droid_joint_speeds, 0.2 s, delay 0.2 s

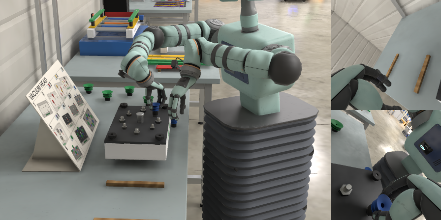R joints 105 15 -83 57 -109 142 -6, 448 29 145, 0 0 -100, -96 -29 0, 19, tips 13 23 104, 21 55 105, 5 55 105. L joints 90 83 -66 127 110 -122 144, 473 292 217, 0 0 -100, -77 -64 0, 38, tips 13 -14 105, 20 -65 106, 5 -65 105. Torso joints 217. Base. Camera 1005 1497 750, -35 -86 -37, -93 38 0

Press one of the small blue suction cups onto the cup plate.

[0.00, -0.01, -0.01, -0.02, 0.00, 0.01, -0.02, 0.69, -0.001, -0.014, -0.002, 0.001, 0.011, 0.001, 0.000, 0.012, -0.004, -0.01, 0.00, 0.00, -0.01, -0.01, 0.01, -0.01, 0.53, 0.000, 0.000, 0.000, 0.000, 0.000, 0.000, 0.000, 0.000, 0.000, 0.000, 0.000, 0.000, 0.00]
